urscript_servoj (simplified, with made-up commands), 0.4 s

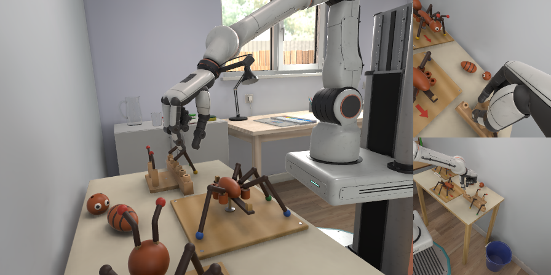R joints -7 -7 125 20 31 -50, 554 127 842, 4 0 -100, 89 46 4, 8, tips 21 46 177, 22 87 178, 9 62 106, -14 57 94, -31 56 85. Torso joints 315. Base. Camera 582 763 992, -12 -97 -21, -99 13 -5
servoj([-0.1226, -0.1154, 2.1854, 0.3462, 0.5357, -0.8667])
rq_move(241)
set_thumb([0.021, 0.046, 0.177])
set_index([0.022, 0.087, 0.178])
set_middle([0.009, 0.062, 0.106])
set_ring([-0.014, 0.057, 0.094])
set_little([-0.031, 0.056, 0.085])
set_torso([0.315])
set_base([0.000, 0.000, 0.0000])

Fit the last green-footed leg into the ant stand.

servoj([-0.1582, -0.1400, 2.2086, -0.1255, 0.4572, -0.1405])
set_thumb([0.022, 0.045, 0.177])
set_little([-0.030, 0.056, 0.085])
